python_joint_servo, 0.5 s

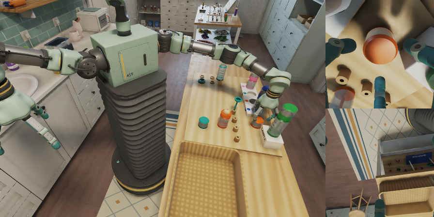R joints 6 117 10 107 -99 119 70, 321 -468 393, 0 0 -100, 0 100 0, 142, tips 0 -82 147, 71 41 147, -71 41 147. L joints 79 47 -86 48 -124 99 -6, 586 486 88, 0 0 -100, 92 40 0, 72, tips 0 44 146, 38 -22 147, -38 -21 147. Torso joints 432. Base. Camera 787 -364 780, -58 45 -68, 61 79 0
right.servo_j([0.102, 2.047, 0.179, 1.872, -1.729, 2.069, 1.223])
right.gripper.move(0.142)
right.move_thumb(0.000, -0.082, 0.147)
right.move_index(0.071, 0.041, 0.147)
right.move_middle(-0.071, 0.041, 0.147)
left.servo_j([1.387, 0.814, -1.496, 0.833, -2.156, 1.736, -0.105])
left.gripper.move(0.072)
left.move_thumb(0.000, 0.044, 0.146)
left.move_index(0.038, -0.022, 0.147)
left.move_middle(-0.038, -0.021, 0.147)
torso.move(0.432)
base.move(0.000, 0.000, 0.000)

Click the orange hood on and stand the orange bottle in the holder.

left.servo_j([1.326, 0.784, -1.476, 0.777, -2.139, 1.670, -0.106])
left.gripper.move(0.062)
left.move_thumb(0.000, 0.037, 0.145)
left.move_index(0.030, -0.018, 0.145)
left.move_middle(-0.030, -0.017, 0.145)
